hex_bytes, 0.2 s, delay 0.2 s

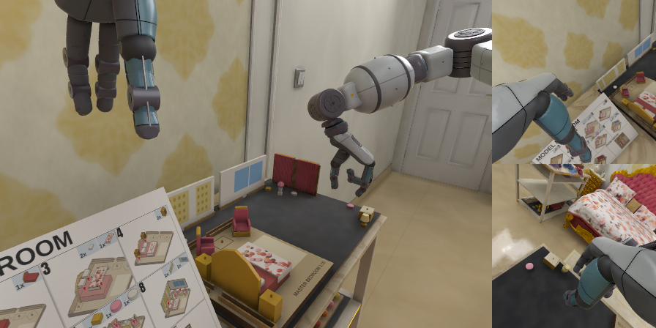R 317 355 834, -10 99 5, 91 11 -40, 30, tips 21 23 153, 22 93 155, 9 54 93. L -133 59 326, 0 100 1, 65 0 -76, 119, tips 22 14 152, 30 -130 154, 6 -130 154. Base. Camera 1287, 2 34 94, 100 -5 0

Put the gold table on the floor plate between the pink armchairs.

92491C8DC8368318ACBDD800800800800800800800800800800800800800800800000800800800800800800800800800800800800
